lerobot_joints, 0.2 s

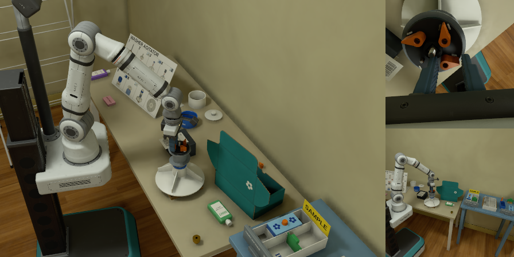R joints 24 8 122 0 49 1, 427 -165 229, 1 0 -100, -43 -90 0, 31. Torso joints 421. Base. Camera 197 -1514 1409, 17 76 -62, 98 -21 1
{"j1.pos": 24.3, "j2.pos": 8.1, "j3.pos": 122.1, "j4.pos": 0.4, "j5.pos": 49.4, "j6.pos": 1.1, "grip.pos": 28, "t1.pos": 421.4, "forward.pos": 0.0, "left.pos": 0.0, "turn_left.pos": 0.0}

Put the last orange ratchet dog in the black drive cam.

{"j1.pos": 24.3, "j2.pos": 7.5, "j3.pos": 121.6, "j4.pos": 0.4, "j5.pos": 50.5, "j6.pos": 1.1, "grip.pos": 36, "t1.pos": 421.5, "forward.pos": -0.2, "left.pos": 0.0, "turn_left.pos": 0.0}
